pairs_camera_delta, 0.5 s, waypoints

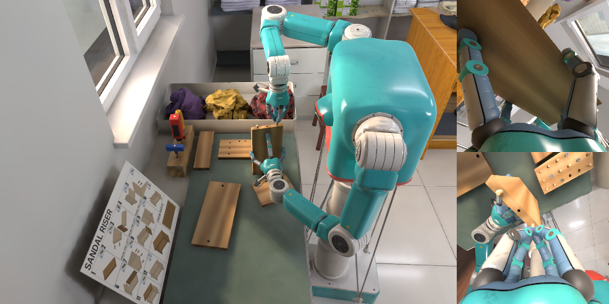R 181 -126 1292, 7 73 68, 97 -20 11, 0, tips 0 -6 124, 6 0 124, 0 6 124, -7 0 124. L 155 -2 1392, -12 -67 74, -99 13 -5, 113, tips 0 63 124, 93 0 111, 0 -63 125, -93 0 111. Base. Camera 1090, -7 -73 -68

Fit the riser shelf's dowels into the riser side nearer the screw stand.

R: position x=+6 y=+23 z=+27 rotation rx=+0.1 ry=+0.1 rz=-0.1 thumb thumb_x=+0 thumb_y=+9 thumb_z=-5 index index_x=-11 index_y=+0 index_z=-6 middle middle_x=+0 middle_y=-10 middle_z=-6 ring ring_x=+11 ring_y=+0 ring_z=-6 | L: position x=-1 y=+0 z=+0 rotation rx=-0.7 ry=+0.1 rz=-0.2 grip=-15 thumb thumb_x=+0 thumb_y=-42 thumb_z=-3 index index_x=-5 index_y=+0 index_z=+4 middle middle_x=+0 middle_y=+60 middle_z=-12 ring ring_x=+4 ring_y=+0 ring_z=+3 | base forward=-1 left=+0 turn_left=-0.1
